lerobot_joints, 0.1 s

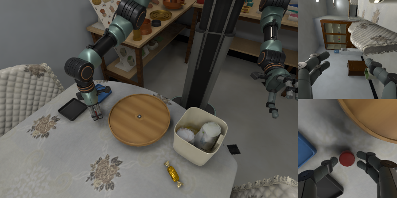R joints 24 20 55 19 -80 -53, 519 -421 37, 0 0 -100, 75 66 0, 39, tips 0 -29 145, 12 27 147, -12 28 147. L joints -40 -4 113 1 15 -4, 417 232 220, 100 5 -4, -4 0 -100, 75, tips 0 47 145, 12 -46 147, -12 -46 147. Torso joints 835. Base. Camera 852 -51 611, -62 -23 -75, -33 94 -1
{"right_j1.pos": 23.6, "right_j2.pos": 20.4, "right_j3.pos": 55.3, "right_j4.pos": 19.0, "right_j5.pos": -80.4, "right_j6.pos": -52.6, "right_grip.pos": 31, "right_thumb_x.pos": 0.0, "right_thumb_y.pos": -28.8, "right_thumb_z.pos": 145.1, "right_index_x.pos": 11.5, "right_index_y.pos": 27.3, "right_index_z.pos": 146.5, "right_middle_x.pos": -11.5, "right_middle_y.pos": 27.7, "right_middle_z.pos": 146.6, "left_j1.pos": -39.7, "left_j2.pos": -4.2, "left_j3.pos": 112.9, "left_j4.pos": 0.7, "left_j5.pos": 14.7, "left_j6.pos": -3.9, "left_grip.pos": 60, "left_thumb_x.pos": 0.0, "left_thumb_y.pos": 47.0, "left_thumb_z.pos": 145.2, "left_index_x.pos": 11.5, "left_index_y.pos": -45.6, "left_index_z.pos": 146.7, "left_middle_x.pos": -11.5, "left_middle_y.pos": -45.6, "left_middle_z.pos": 146.7, "t1.pos": 835.1, "forward.pos": 0.0, "left.pos": 0.0, "turn_left.pos": 0.0}

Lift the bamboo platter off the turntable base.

{"right_j1.pos": 22.0, "right_j2.pos": 22.1, "right_j3.pos": 63.1, "right_j4.pos": 20.5, "right_j5.pos": -86.5, "right_j6.pos": -50.8, "right_grip.pos": 31, "right_thumb_x.pos": 0.0, "right_thumb_y.pos": -28.5, "right_thumb_z.pos": 145.0, "right_index_x.pos": 11.5, "right_index_y.pos": 27.7, "right_index_z.pos": 146.6, "right_middle_x.pos": -11.5, "right_middle_y.pos": 27.8, "right_middle_z.pos": 146.6, "left_j1.pos": -39.7, "left_j2.pos": -4.2, "left_j3.pos": 113.0, "left_j4.pos": 0.6, "left_j5.pos": 14.7, "left_j6.pos": -3.9, "left_grip.pos": 60, "left_thumb_x.pos": 0.0, "left_thumb_y.pos": 47.0, "left_thumb_z.pos": 145.1, "left_index_x.pos": 11.5, "left_index_y.pos": -45.6, "left_index_z.pos": 146.5, "left_middle_x.pos": -11.5, "left_middle_y.pos": -45.6, "left_middle_z.pos": 146.5, "t1.pos": 835.1, "forward.pos": -0.2, "left.pos": -0.1, "turn_left.pos": 0.0}
